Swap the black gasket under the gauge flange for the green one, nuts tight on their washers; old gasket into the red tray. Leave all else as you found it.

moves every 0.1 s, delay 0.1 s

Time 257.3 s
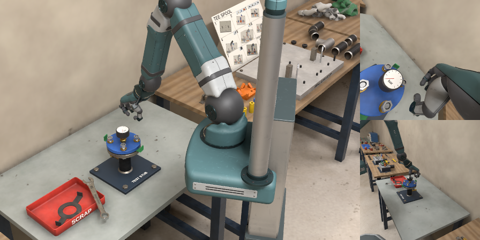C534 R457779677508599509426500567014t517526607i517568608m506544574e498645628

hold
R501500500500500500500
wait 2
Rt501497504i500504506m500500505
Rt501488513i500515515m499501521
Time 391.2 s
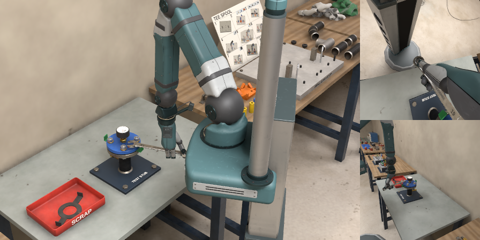C534 R495793649507580560491560420000t567594580i523561592m505554589e499646630

R486504500
R486500500
R487500500
hold
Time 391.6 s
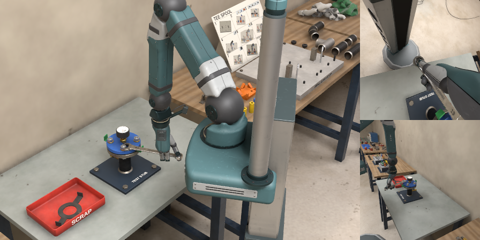C534 R489795648507580560491560421000t567594580i523561592m505554589e494649630

R496499500
R499499500
hold
R499500500500501501500
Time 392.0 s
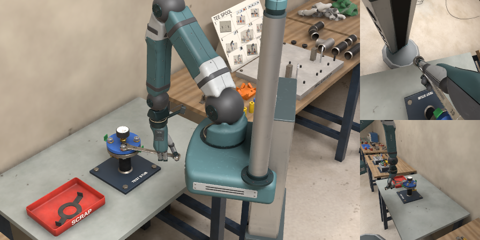C534 R488795648507580560491560421000t567594580i523561592m505554588e493649629

R498499495500505501500
R497499488500510500500
R495499480500515500500
R493500475500519500500
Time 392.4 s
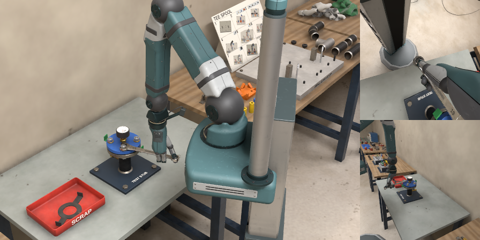C534 R488795645512580559484560422000t567594580i523561592m505554589e492649628

R491500474500521500500
R490499475500521500500
R490499480500518500500
R492499485500513500500
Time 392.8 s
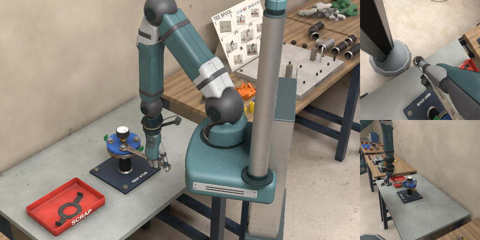C534 R485795635528580553463560429000t567594580i523561592m505554588e487648622

R496500492500507500500
hold
hold
R499499499
R499499499500501501500
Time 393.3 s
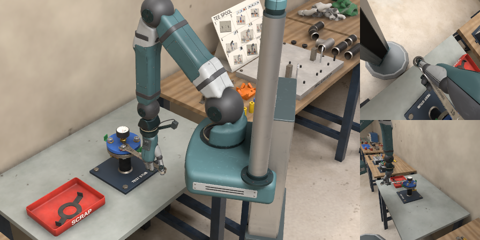C534 R483795632532580551457560432000t567594580i523561592m505554588e485648620

R498499498500502501500
R497499496500504500500
R496499495500505500500
R496500495500505500500
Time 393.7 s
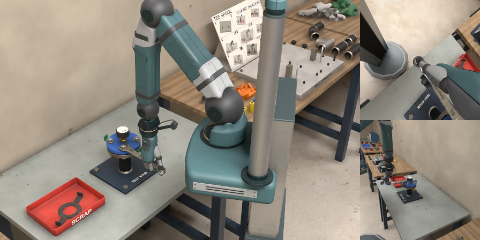C534 R483795631534580550455560434000t567594580i523561592m505554588e485648619

R496500495500505501500
R496499495500505501500
R496499495500505500500
R496499495500505500500
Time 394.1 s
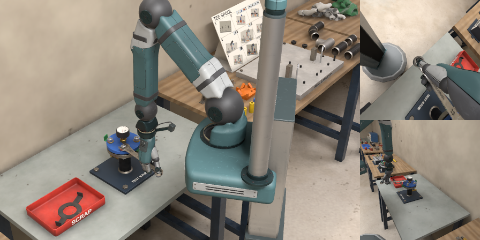C534 R482795629537580548451560437000t567594580i523561592m505554588e484648618

R496500495500505500500
R496500495500505501500
R495500495500505501500
R495499495500505500500
